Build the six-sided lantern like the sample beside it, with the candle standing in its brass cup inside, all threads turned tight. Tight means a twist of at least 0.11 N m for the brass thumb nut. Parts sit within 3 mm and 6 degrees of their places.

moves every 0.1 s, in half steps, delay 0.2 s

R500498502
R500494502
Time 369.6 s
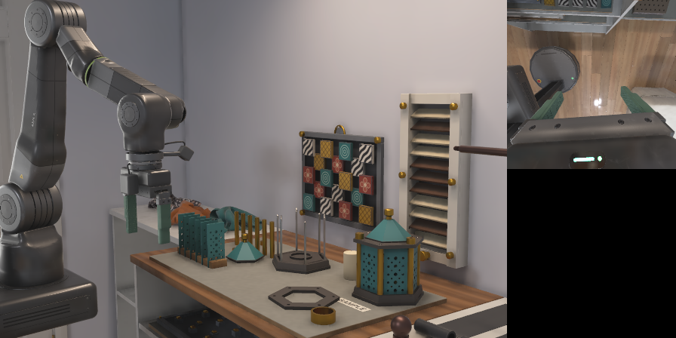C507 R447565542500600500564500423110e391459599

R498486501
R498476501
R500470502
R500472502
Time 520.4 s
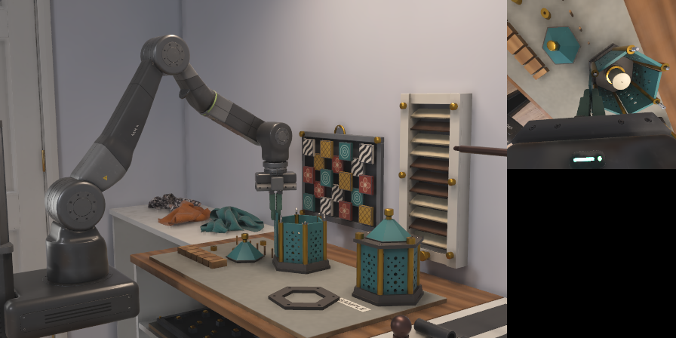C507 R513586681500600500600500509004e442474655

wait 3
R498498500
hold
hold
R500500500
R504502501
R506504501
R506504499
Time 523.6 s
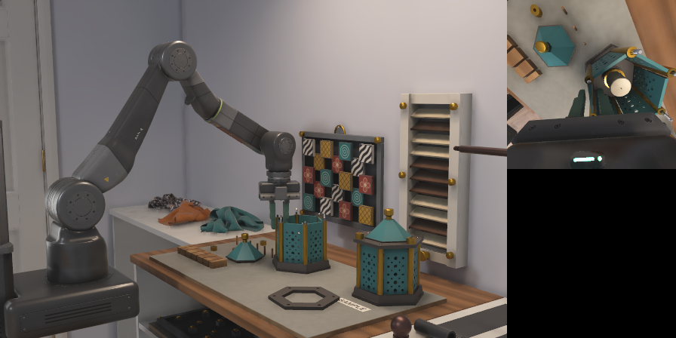C507 R515593682500600500600500509023e446477657

R498488500500500500508
R498474500
R499458498
R504450499
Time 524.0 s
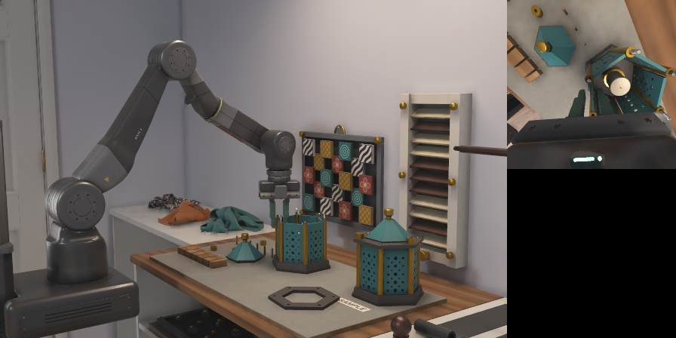C507 R515591682500600500600500509023e446477657

R526454502
R552464506
R576474507
R590480509
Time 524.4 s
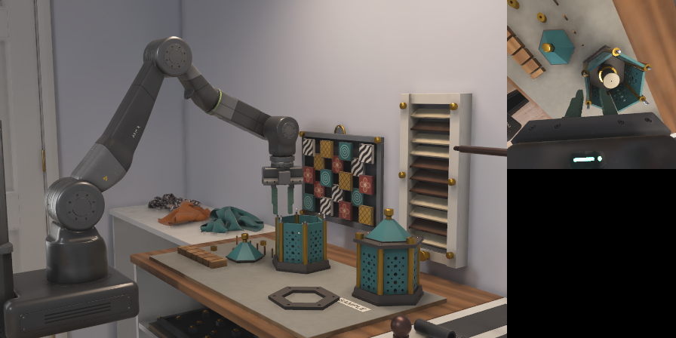C507 R519582682500600500600500509031e444475655

R586488508
R576496507
R556508505
R534518504
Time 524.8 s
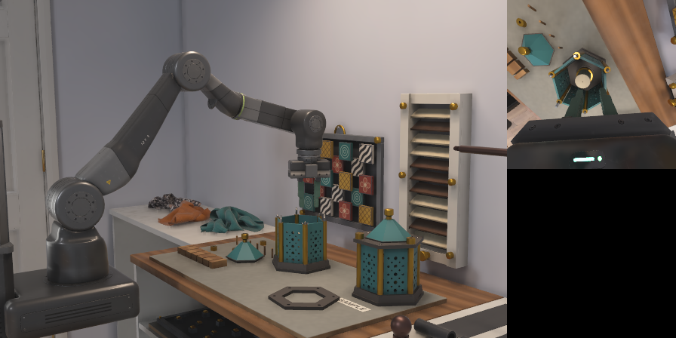C507 R538578684499600500600501509031e455484658

R514518501
R502514500
R498506500
hold
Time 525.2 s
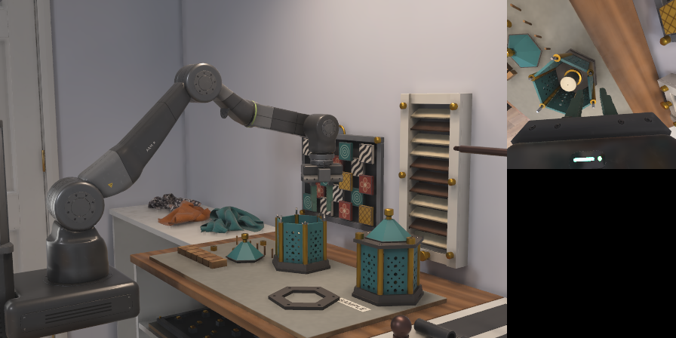C507 R545582685499600500600501509031e462491659

hold
hold
R498510500
R500520498
R500528498
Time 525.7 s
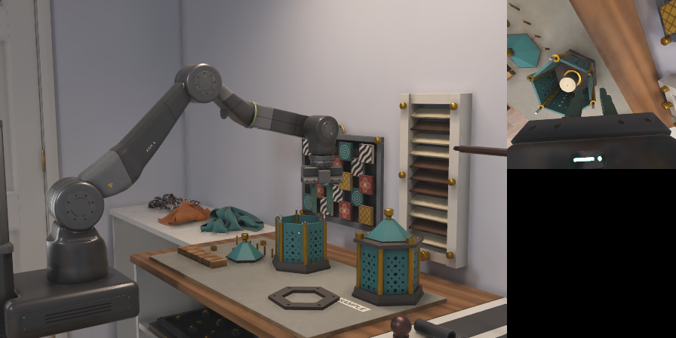C507 R545582685500600500600500509031e462491660

R498530500
R496526499
R498514500
R498504500
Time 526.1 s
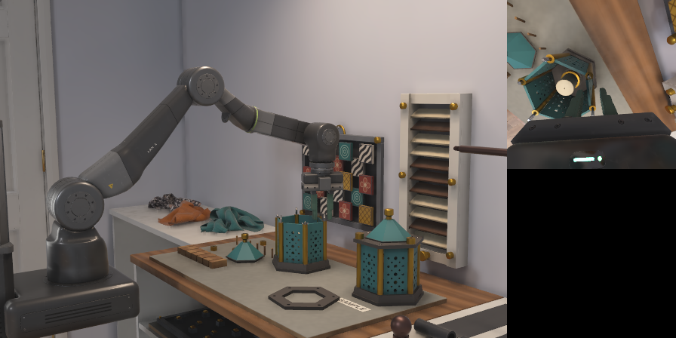C507 R546588685500600500600500509031e464494660

R498500500
hold
hold
R498498500500498500479
hold
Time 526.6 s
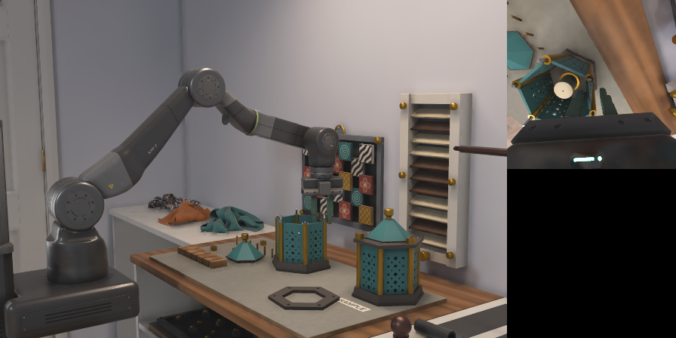C507 R546591685500600500600500509031e464494661

hold
hold
hold
hold
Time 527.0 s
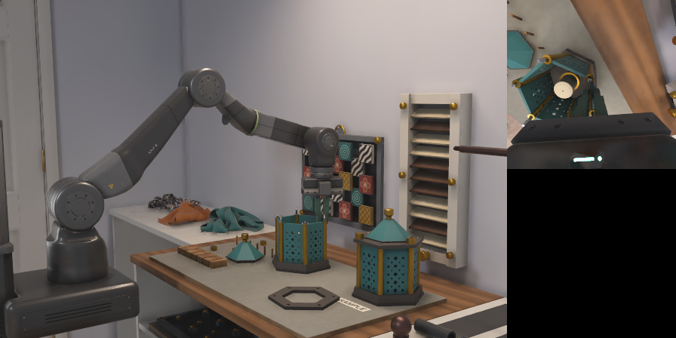C507 R546591685500600500599500510009e464494661

hold
hold
hold
hold
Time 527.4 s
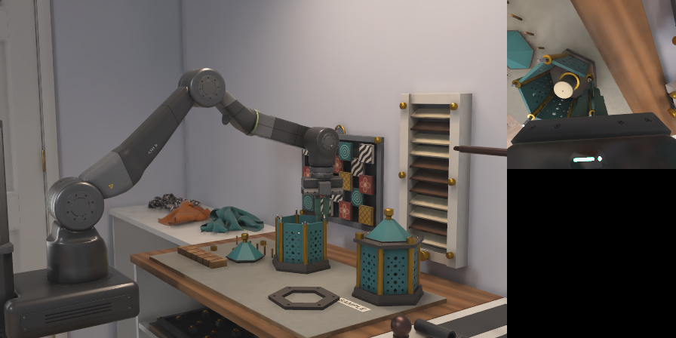C507 R546591685500600500599500510009e464494661

hold
hold
R498486500500500500537
R497470497
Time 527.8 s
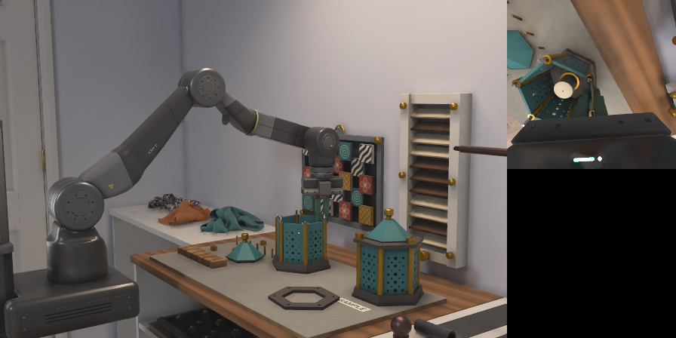C507 R546591685500600500599500510009e464494661

R496450493500504498500
R490438483500506498500
R479448458500512500500
R468468433500520500500
